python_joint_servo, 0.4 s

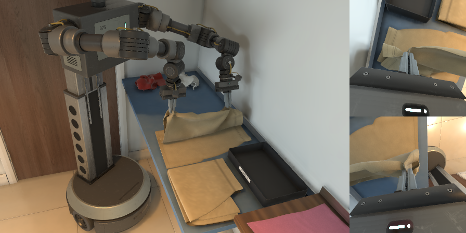R joints 101 -3 -110 95 -69 9 43, 463 14 200, 0 0 -100, -57 -82 0, 3. L joints 66 42 -63 88 -72 -20 90, 631 271 170, 36 -25 -90, -56 -83 1, 2. Torso joints 799. Base. Camera 1089 -931 924, -45 70 -56, 82 57 5
right.servo_j([1.755, -0.059, -1.913, 1.665, -1.203, 0.152, 0.757])
right.gripper.move(0.003)
left.servo_j([1.147, 0.726, -1.094, 1.536, -1.263, -0.355, 1.578])
left.gripper.move(0.002)
torso.move(0.799)
base.move(0.000, 0.000, 0.000)

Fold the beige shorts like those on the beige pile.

right.servo_j([1.871, -0.124, -1.867, 1.761, -1.189, 0.236, 0.921])
right.gripper.move(0.005)
left.servo_j([1.167, 0.880, -1.114, 1.774, -1.228, -0.339, 1.725])
left.gripper.move(0.000)
